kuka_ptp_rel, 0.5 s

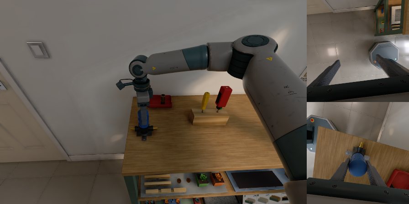R joints 108 15 -106 94 -73 78 161, 595 -6 101, 0 0 -100, 100 6 0, 56. L joints 19 120 3 121 126 -94 28, 343 478 287, 0 0 -100, 0 -100 0, 128. Torso joints 629. Base. Head -6 36. Camera 142 -6 521, 81 -9 -58, -10 -99 0

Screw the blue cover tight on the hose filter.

R: PTP_REL {A1 -0.43, A2 0.09, A3 0.62, A4 -0.06, A5 -0.36, A6 0.58, A7 -5.82}
R: GRIP(63.5)
